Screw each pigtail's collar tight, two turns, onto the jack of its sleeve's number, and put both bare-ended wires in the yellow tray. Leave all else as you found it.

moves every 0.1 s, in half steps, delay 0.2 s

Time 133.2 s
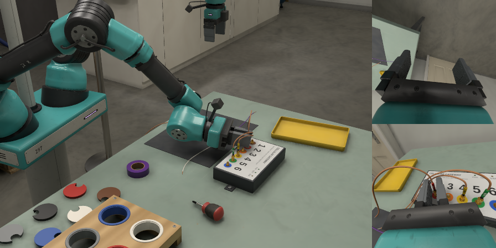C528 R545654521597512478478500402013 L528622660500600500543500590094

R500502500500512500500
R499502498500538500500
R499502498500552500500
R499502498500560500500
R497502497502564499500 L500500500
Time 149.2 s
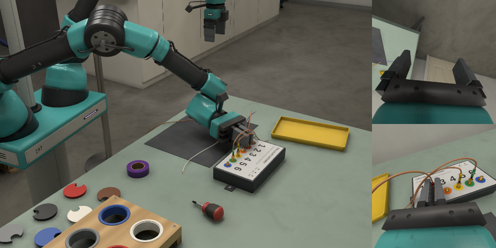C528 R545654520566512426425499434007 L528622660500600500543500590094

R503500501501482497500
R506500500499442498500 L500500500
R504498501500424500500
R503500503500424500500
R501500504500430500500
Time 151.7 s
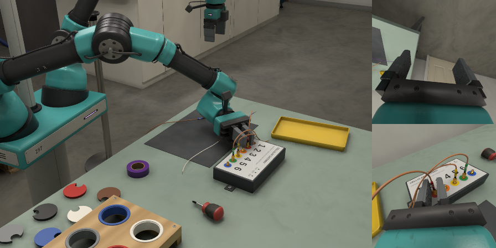C528 R544654519545512411411499455013 L528622660500600500543500590094

R504498501500426500500
R502500506500424500500
R502500506500428500500
R502502506500436500500
R501502502500440500500 L500500500
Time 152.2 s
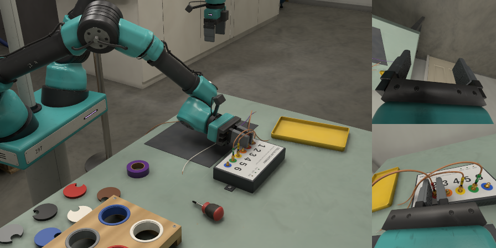C528 R545654520583512445445500417013 L528622660500600500543500590094

R501502504500442500487
R501500502500456500500
R501500502500474500500
R500500500500502500500
R499500498500532500500
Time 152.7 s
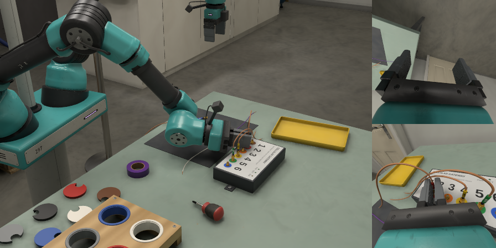C528 R545654521598512487487500401008 L528622660500600500543500590094

R499500498500552500500
R499500498500558500500
R499500498500562500500 L500500500
R497500497502566499500
R497500497501574497500
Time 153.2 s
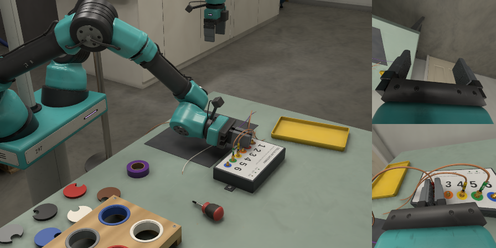C528 R545654520588512454454499411007 L528622660500600500543500590094

R495500498499580498510
R494502500502562499506
R497502503502534499500
R503500501500492500500
R504500501500448500500 L500500500
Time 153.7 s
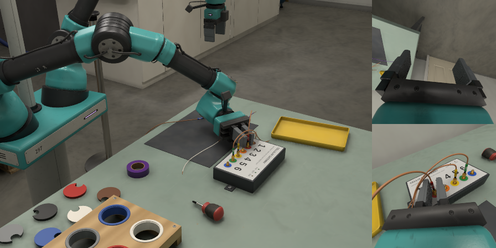C528 R544654519546512412411500454013 L528622660500600500543500590094

R504498499500426500500
R503500503500424500500
R502502506500430500500
R502500506502436499500
R501500504500440500500 L500500500
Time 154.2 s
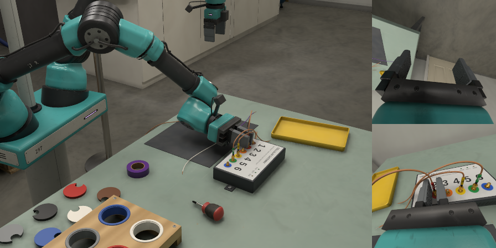C528 R545654520579512440440500420013 L528622660500600500543500590094

R501500502500444500487
R501500502500458500500
R501502502500474500500
R500502500500500500500
R499502498500528500500
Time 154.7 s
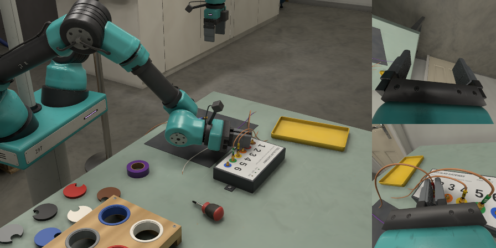C528 R545654521599512489489500401008 L528622660500600500543500590094

R499502498500544500500
R499502498500548500500
R499502498500552500500 L500500500
R497502499502556499500
R498502501502542499500
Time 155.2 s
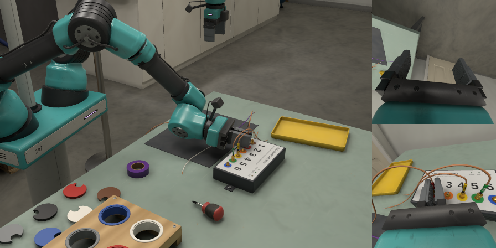C528 R545654520591512460460499408007 L528622660500600500543500590094

R498502501502520499500
hold
L500500500
R498502501
R498502501500506500500
R498502501500514500500
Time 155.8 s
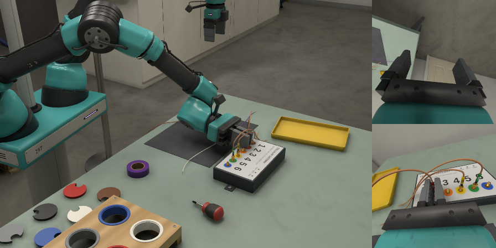C528 R545654520579512440439500421007 L528622660500600500543500590094

R498502501501520502500
R498502501501522502500
R498502501500522500500
R498502501500522500500
R498502501502522499500
